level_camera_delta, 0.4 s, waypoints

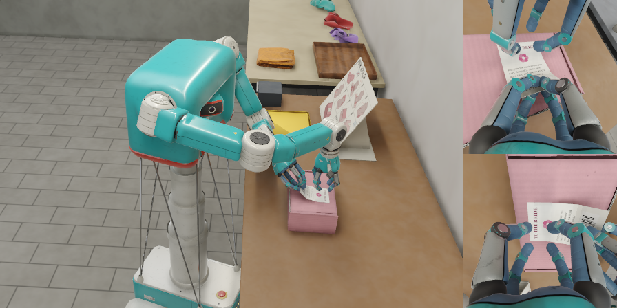R 335 1049 1366, 1 100 0, -64 1 77, 33, tips 0 -23 123, 23 0 123, 0 23 123, -23 0 123. L 260 1062 1371, 62 59 -52, 19 -75 -63, 0, tips 0 5 123, 6 0 123, 0 -7 122, -7 0 122. Base. Camera 1174, 1 56 83, 100 -2 0

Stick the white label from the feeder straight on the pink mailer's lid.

R497534500500501500499t500500500i501500500m500500500r500500500 L500500500t500482488i480500487m500514492r514500492 B500500500
